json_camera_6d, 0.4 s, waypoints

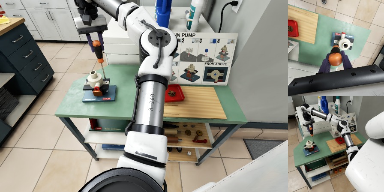R -205 -211 593, 1 72 70, -90 31 -31, 31. Base. Head -24 48. Camera 591, 0 -67 -74
{"arm": {"position": [-0.205, -0.211, 0.593], "rotation": [0.438, 0.626, -0.646, -0.899, 0.309, -0.310], "gripper": 0.031}, "base": [0.000, 0.000, 0.000], "head": [-0.412, 0.838]}

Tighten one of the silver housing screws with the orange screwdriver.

{"arm": {"position": [-0.203, -0.203, 0.600], "rotation": [0.435, 0.626, -0.647, -0.900, 0.307, -0.308], "gripper": 0.028}, "base": [0.000, 0.000, 0.001], "head": [-0.402, 0.835]}
